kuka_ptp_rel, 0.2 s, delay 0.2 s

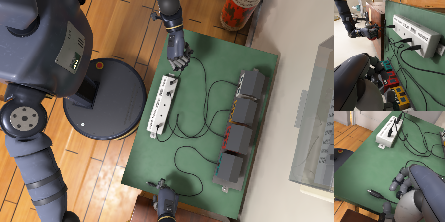R joints 56 60 -65 67 117 -91 -78, 456 -382 44, -34 3 -94, 8 100 1, 12, tips 18 27 107, 17 66 108, 6 43 74, -10 40 66, -21 39 59. L joints 48 63 -66 130 60 -34 -54, 461 109 132, 72 -17 -67, 23 97 0, 12, tips 17 -28 107, 17 -66 108, 7 -43 74, -10 -40 66, -22 -39 59. Torso joints 684. Base. Camera 456 -214 1062, -3 14 -99, 97 23 0

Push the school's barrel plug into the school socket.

R: PTP_REL {A1 -2.79, A2 0.52, A3 -0.08, A4 2.06, A5 0.00, A6 3.13, A7 0.11}
R: GRIP(12.5)
L: PTP_REL {A1 0.06, A2 -0.12, A3 -0.05, A4 -0.20, A5 0.15, A6 -0.01, A7 -0.14}
L: GRIP(12.1)
